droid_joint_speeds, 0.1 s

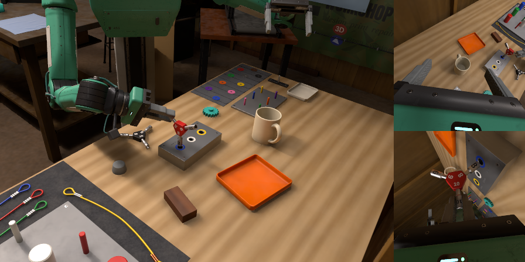R joints 29 4 -18 93 -105 81 58, 602 39 946, 2 94 -35, -40 -31 -86, 13. L joints -10 69 38 135 -104 75 18, 480 420 1137, 75 -20 -63, -27 -96 0, 110. Torso joints 637. Camera 1330 -94 1429, -78 23 -58, 24 97 6

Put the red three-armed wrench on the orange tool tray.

[0.03, 0.00, 0.00, -0.01, 0.01, 0.01, 0.01, 1.00, 0.00, 0.00, 0.00, 0.00, 0.00, 0.00, 0.00, 0.00, 0.000]
